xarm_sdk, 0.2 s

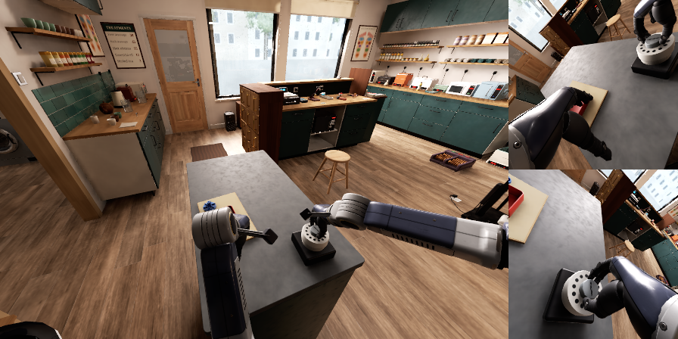R 568 -131 972, 0 0 -100, 98 18 0, 33, tips 15 22 124, 24 71 126, 6 71 125, -10 41 57, -22 42 51. L 441 110 1011, 0 0 -100, -100 0 0, 96, tips 15 12 123, 21 -106 124, 4 -106 125, -13 -107 122, -28 -104 102. Base. Camera 123 13 1489, 83 15 -54, 17 -98 0
right.set_servo_cartesian([568.3, -131.2, 971.5, 179.9, 0.3, 100.1])
right.set_gripper_position(296)
right.move_thumb(15.2, 22.4, 123.9)
right.move_index(24.4, 71.2, 125.7)
right.move_middle(6.5, 70.7, 125.2)
right.move_ring(-10.2, 41.2, 56.6)
right.move_little(-21.8, 41.8, 51.0)
left.set_servo_cartesian([440.8, 109.5, 1010.7, 179.8, 0.1, -90.0])
left.set_gripper_position(850)
left.move_thumb(15.0, 12.0, 123.1)
left.move_index(21.1, -105.7, 124.2)
left.move_middle(4.0, -106.2, 125.3)
left.move_ring(-12.5, -106.9, 121.5)
left.move_little(-28.1, -104.4, 102.2)
base.move(0.0, 0.0, 0.0)

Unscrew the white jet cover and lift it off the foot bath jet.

right.set_servo_cartesian([566.1, -130.7, 971.6, 180.3, -0.3, 117.6])
right.set_gripper_position(162)
right.move_thumb(16.3, 43.3, 118.9)
right.move_index(22.4, 57.2, 121.7)
right.move_middle(5.4, 59.6, 122.2)
right.move_ring(-9.7, 42.8, 55.8)
right.move_little(-21.3, 41.2, 51.0)
left.set_servo_cartesian([440.4, 110.1, 1010.8, 179.9, 0.1, -90.0])
base.move(-0.2, 0.2, 0.0)
